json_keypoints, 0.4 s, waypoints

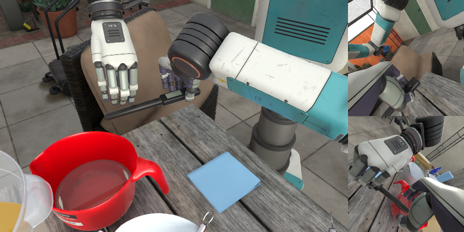R 425 -230 220, 5 -11 -99, 51 86 -7, 45, tips 15 18 122, 21 78 123, 4 78 123, -12 77 119, -28 80 107. L 315 -154 186, -11 -13 -98, 64 75 -17, 19, tips 19 -30 121, 18 -65 123, 4 -63 123, -13 -59 119, -27 -61 108. Camera 713 127 525, -60 -47 -65, -61 79 -1
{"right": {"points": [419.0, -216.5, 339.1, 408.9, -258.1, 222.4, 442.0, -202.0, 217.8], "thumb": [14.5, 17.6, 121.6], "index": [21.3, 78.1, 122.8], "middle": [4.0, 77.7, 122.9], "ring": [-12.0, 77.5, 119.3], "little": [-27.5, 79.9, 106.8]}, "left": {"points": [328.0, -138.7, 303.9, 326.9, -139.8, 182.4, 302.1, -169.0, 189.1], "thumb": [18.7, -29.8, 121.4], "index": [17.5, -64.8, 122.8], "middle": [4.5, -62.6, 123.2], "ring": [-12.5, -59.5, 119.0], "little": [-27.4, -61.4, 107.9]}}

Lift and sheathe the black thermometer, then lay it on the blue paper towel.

{"right": {"points": [462.1, -215.4, 385.5, 451.9, -257.0, 268.8, 484.8, -201.0, 264.1], "thumb": [15.0, 17.3, 121.6], "index": [21.3, 77.9, 122.8], "middle": [4.0, 77.8, 122.8], "ring": [-11.9, 77.6, 119.3], "little": [-27.2, 79.5, 106.5]}, "left": {"points": [292.5, -74.7, 300.2, 289.8, -74.4, 179.7, 280.0, -96.2, 182.2], "thumb": [18.4, -64.5, 103.9], "index": [19.5, -41.1, 115.7], "middle": [4.9, -51.5, 118.7], "ring": [-11.9, -55.1, 117.5], "little": [-27.3, -61.5, 107.8]}}
